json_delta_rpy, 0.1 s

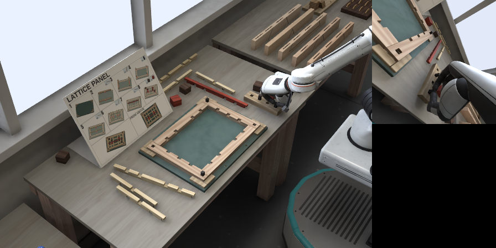R 428 137 22, 0 -43 -90, 100 -1 1, 0, tips 24 51 154, 26 79 156, 9 61 96, -14 57 86, -30 57 78. Base. Camera -255 1600 1318, 47 -58 -67, -78 -62 0

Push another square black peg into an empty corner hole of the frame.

{"arm": {"middle": {"middle_x": 0.0, "middle_y": -0.3, "middle_z": -1.3}, "ring": {"ring_x": -0.4, "ring_y": -0.2, "ring_z": -1.2}, "little": {"little_x": 0.0, "little_y": -1.0, "little_z": -1.0}}}
